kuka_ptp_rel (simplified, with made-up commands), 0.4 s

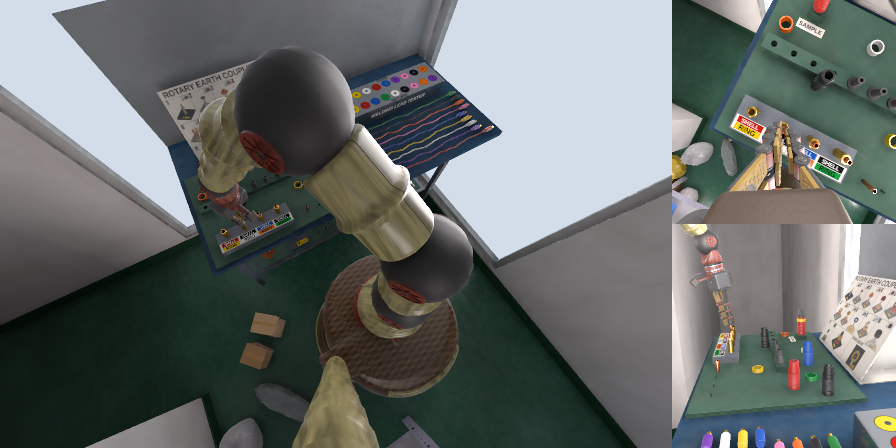R joints -30 7 34 103 -1 24 1, 503 267 979, 18 9 -98, 49 -87 1, 5. Torso joints 268. Camera 29 165 1736, 36 -20 -91, -48 -88 0

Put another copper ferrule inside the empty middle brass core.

PTP_REL {A1 0.04, A2 6.09, A3 -3.20, A4 -6.26, A5 0.90, A6 12.07, A7 -0.87}
GRIP(0.0)
